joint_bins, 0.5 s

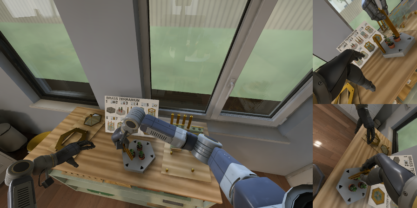R joints -2 56 -63 79 51 -77 -3, 442 129 245, -5 -14 -99, 35 93 -15, 5, tips 15 35 124, 24 56 125, 6 54 125, -10 43 56, -22 42 51. L joints 86 23 -51 84 72 -82 -75, 446 355 174, 26 -22 -94, -72 60 -34, 96, tips 15 12 123, 21 -106 124, 4 -106 125, -13 -107 122, -28 -104 102. Torso joints 732. Base. Camera 118 -6 802, 75 -7 -65, -9 -100 0

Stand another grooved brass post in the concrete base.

104 121 125 89 129 156 103 0 128 128 128 128 128 128 128 128 128 128 128 128 128 128 128 128 128 128 128 128 128 128 255 128 128 128 128 128 128 128 128 128 128 128 128 128 128 128 128 128 128 128
